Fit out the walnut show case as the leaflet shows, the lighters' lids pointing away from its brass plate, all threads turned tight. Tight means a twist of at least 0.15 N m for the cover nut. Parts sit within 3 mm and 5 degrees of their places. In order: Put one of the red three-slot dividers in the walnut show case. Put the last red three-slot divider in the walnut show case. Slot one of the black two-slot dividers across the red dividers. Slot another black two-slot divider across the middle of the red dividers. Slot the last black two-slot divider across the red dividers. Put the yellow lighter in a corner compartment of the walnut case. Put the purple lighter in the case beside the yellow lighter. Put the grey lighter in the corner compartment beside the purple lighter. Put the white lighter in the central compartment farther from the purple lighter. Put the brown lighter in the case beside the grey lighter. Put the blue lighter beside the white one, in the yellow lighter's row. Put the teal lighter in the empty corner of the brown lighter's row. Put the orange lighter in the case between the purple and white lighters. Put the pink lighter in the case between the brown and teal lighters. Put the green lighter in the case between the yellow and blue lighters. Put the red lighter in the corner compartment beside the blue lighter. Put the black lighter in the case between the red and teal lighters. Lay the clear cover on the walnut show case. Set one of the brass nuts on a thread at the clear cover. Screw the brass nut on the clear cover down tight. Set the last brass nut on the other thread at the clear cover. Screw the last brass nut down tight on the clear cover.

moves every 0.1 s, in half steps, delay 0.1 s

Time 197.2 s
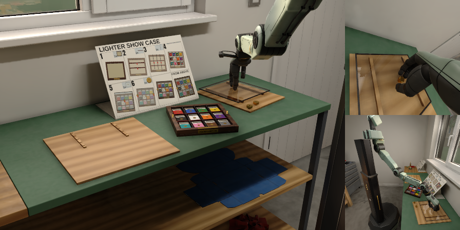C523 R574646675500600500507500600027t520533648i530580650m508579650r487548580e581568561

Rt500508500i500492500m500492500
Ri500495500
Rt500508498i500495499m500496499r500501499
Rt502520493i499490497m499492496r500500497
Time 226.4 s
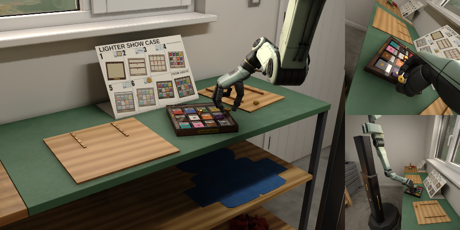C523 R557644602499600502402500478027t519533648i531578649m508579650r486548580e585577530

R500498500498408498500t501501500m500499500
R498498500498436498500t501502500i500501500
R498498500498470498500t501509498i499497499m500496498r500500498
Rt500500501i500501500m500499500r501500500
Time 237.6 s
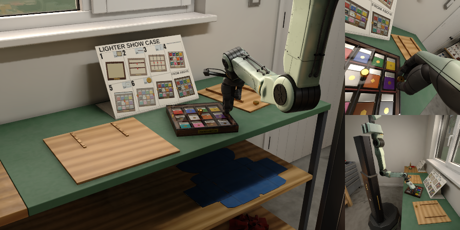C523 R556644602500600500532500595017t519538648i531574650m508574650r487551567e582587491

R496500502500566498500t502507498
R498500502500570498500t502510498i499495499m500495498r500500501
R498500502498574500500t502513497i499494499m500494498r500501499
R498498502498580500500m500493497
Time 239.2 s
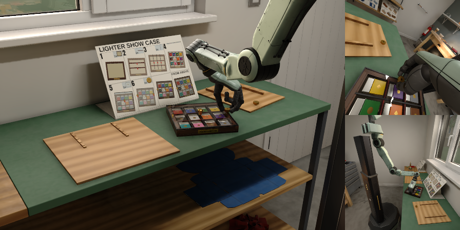C523 R556644602501600500600499500019t519537649i531575650m508575650r487550571e565578522

R500498498500426500500i500501500m500501500
R500498498500416500500t500498500i500502500m500501500
R500500498500416500500t500497500i500503500m500503500
R502500498502418500500
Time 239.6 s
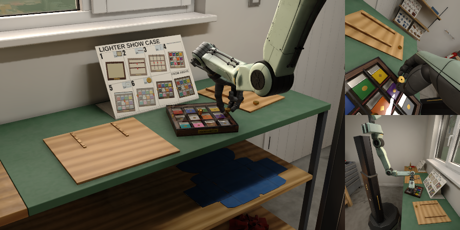C523 R556644602501600499578500563025t519534649i531577650m508578650r487550570e573584506

R502500498502422500500
R500502498502428502500i500501500r500499504
R502502500502432502500r500499506
R502500500500436502500r500499507
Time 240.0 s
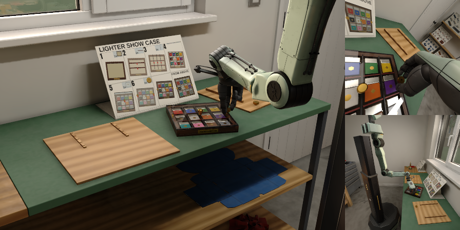C523 R556644602501600500540500592027t519533649i531579650m508579650r487549573e581587493

R502500500500442502500r500499505
R502500500502446502500r500499504
R502500498502448500500
R502500500500450500500
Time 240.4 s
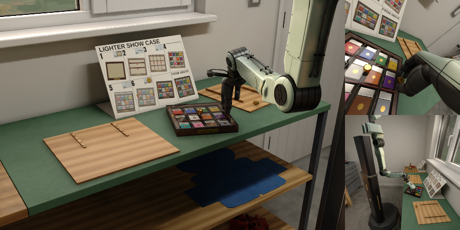C523 R556644602501600500498500600027t519533649i531579650m508579650r487548579e584587488

R500502500500450502500
R500502500500450502500
R502500500500450500500
R502500500500448500500
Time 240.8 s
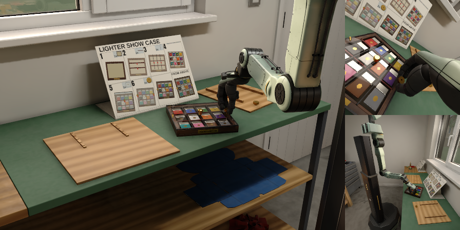C523 R556644602501600501460500592027t519533649i531579650m508579650r487548580e584587490

R502500502498446500500
R502500502498442500500
R500500502500438500500
R500500500498434500500
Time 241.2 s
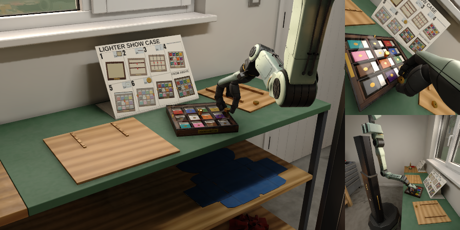C523 R556644602501600501425500566027t519533649i531579650m508579650r487548580e584586499

R502500500498428500500
R502500502498420500500
R500500502498416500500
R500500502498412498500
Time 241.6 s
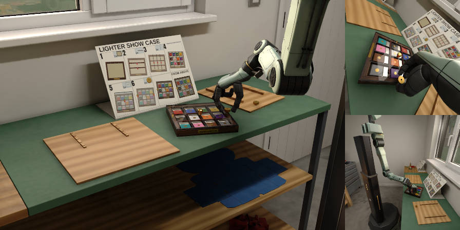C523 R556644602500600501401500513027t519533649i531579650m508579650r487548580e585582517

R500500500498408498500
R500500500496406498500
R500500500496406498500
R500498500498420498500t500501500i500499500m500499500
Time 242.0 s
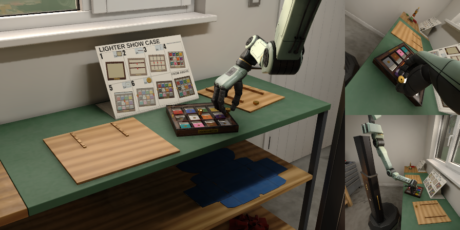C523 R556644602499600501416500445027t519533649i531579650m508579650r487548580e583572538

R500498500498454498500t501507499i500497500m500496499r500500499
R500498498498482498500t500501500i500499500m500499500r500500501
Rt501507499i499496499m500496499r500500499
Rt500498500i500501500m500501500r500500501
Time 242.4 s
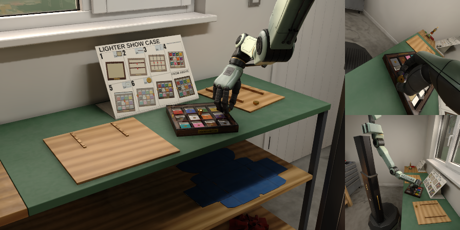C523 R556644602500600500430500428022t519536648i531577650m508577650r487548580e580568544

Ri500501500
Rm500501500
Ri500498500m500497500
R498500500t500503500i500499500m500499500r500500499
R498500500502500498500t501512497i499494498m499495498r500500497
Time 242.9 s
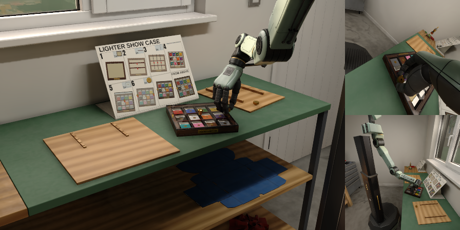C523 R556644602500600500430500429023t519535648i531576650m508576650r487548580e580568544

Rt500501500i500499500m500499500r500500499
R500500500500514500500t500504500i500498500m500498500
R500498500500548500500t501512497i499494499m500495499r500501498
R502498498500576500500t502522493i498489497m499491496r500500496
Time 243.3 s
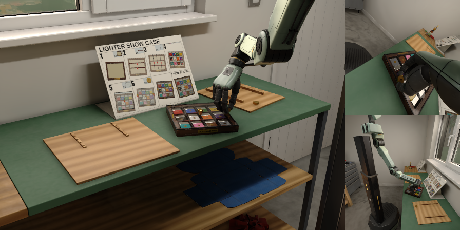C523 R556644603501600500419501441018t519538648i531575650m508573649r487548578e582571540

R502500496500586502500t503522492i498489496m499491496
R500498496502588502500t504521493i499488496m500491496r500500497
R498498496502588500500t504520494m500491497r500500497
R498498496502586502500r500500497
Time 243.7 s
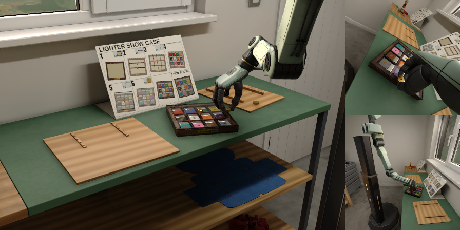C523 R556644602501600500400502503015t518539648i531573649m508572649r487549574e585581521

R498498496502584502500t504519494i498491497m500493497r500501497
R498498496502580502500t505516495i498493498m500495498r500501497
R498500496502576500500t505513496i498495498m500496498r500501497
R496500496502570500500t505511497i499495499m500496499r500501497
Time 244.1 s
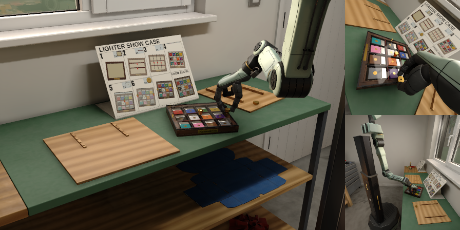C523 R557644602501600499416501554015t517539648i531573649m508572649r487550570e584586502

R496500496502564500500i499495499m500496499
R496500498502560500500r500502499
R496500498502556500500
R496500498502552500500t504510498i499496499
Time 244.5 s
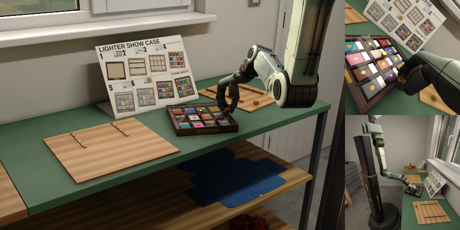C523 R556644602501600500451501587016t518538648i531573650m508573649r487551568e584587492

R496500498502550500500t504509498m500497499
R496500498502548500500t504508498i499497499
R496500500502548500500t504507498m500498499
R496500500500550500500t503506499i499498499
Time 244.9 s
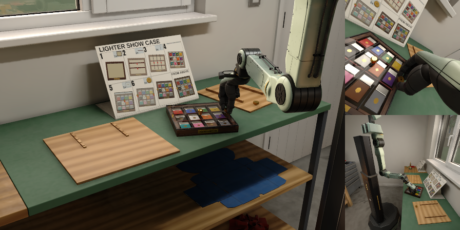C523 R556644602500600500486500599017t519538648i531573650m508573650r487552568e584587488

R496500500500550498500
R496502500500552498500t503509498i499496499m500496499
R496500500500556500500t503511497m500495498
R496500500500560500500t503510497
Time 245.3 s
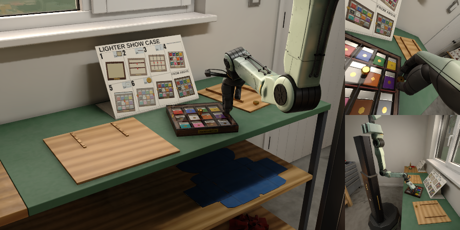C523 R556644602500600500531500595017t520538648i530574650m508573650r487552568e582587491

R496500502500564498500t503509498
R496500502500570498500t502508498m500496498
R496500502500574498500
R496500502500578500500
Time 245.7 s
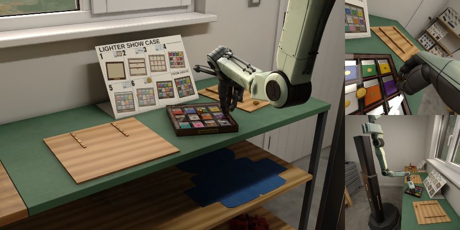C523 R556644602500600501569499572017t520538648i530574650m508573649r487552568e576586501

R496500502498582500500
R496500504498586498500t502510497i500495498m499495498
R496500504498586498500
R498500502498572498500t502511497m500494498
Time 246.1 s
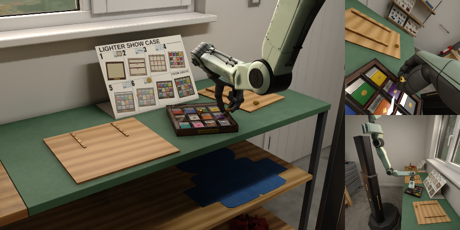C523 R556644602500600501598499517016t520539648i531574650m508574649r487552568e566580519

R498500502498538500500t502513496i499493498m500493497
Rt503516495i498491497m500491496
hold
hold
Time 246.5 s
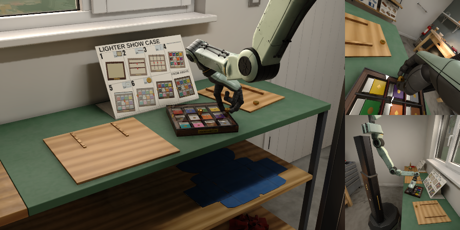C523 R556644602500600501600500493015t520539648i531574650m508573649r487552568e564577524

R498500502500496500500t501510497i499495498m500495498
R498500502500488500500t500502500i500499500m500499500
R498498502500462500500t500499500i500501500m500501500
R500498502500432500500
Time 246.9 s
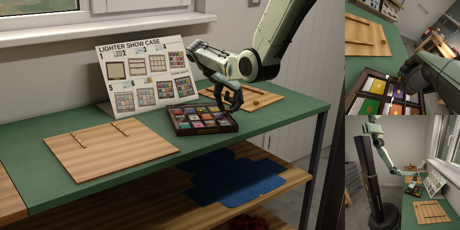C523 R556644602500600500600500500017t520539648i531575650m508574649r487552568e566579520

R500500500500418500500t500499500i500501500m500500499
R500500498500416500500t500499500m500500499
R500500498502416500500t499498500i500503500m500502500
R502500498502420500500t499498500m500502500
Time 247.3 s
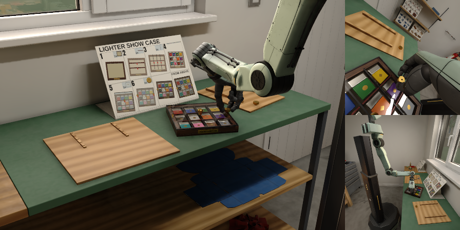C523 R555644602500600499582500558020t520537648i531576650m508576649r487552568e575585503

R502500498502426500500
R502500498502430500500t500499500r500499502
R502500498500434500500t500499500m500501500r500498506
R502500500500440502500t500498500i500501500r500499506
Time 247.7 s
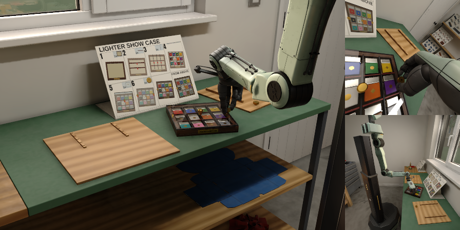C523 R556644602501600500533500595024t520535648i531578650m508578649r487551570e582587492

R500500500502444502500r500499507
R502502498500448502500r500499506
R502502500500450500500r500498505
R502502500500450500500
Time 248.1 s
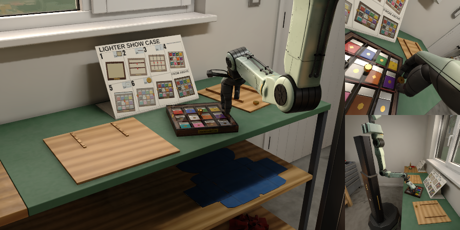C523 R556644602501600500497500600026t519533648i531579650m508579649r487549577e584587489

R500502500500450502500
R500500500500450502500
R502500500500448500500
R502500500498446500500
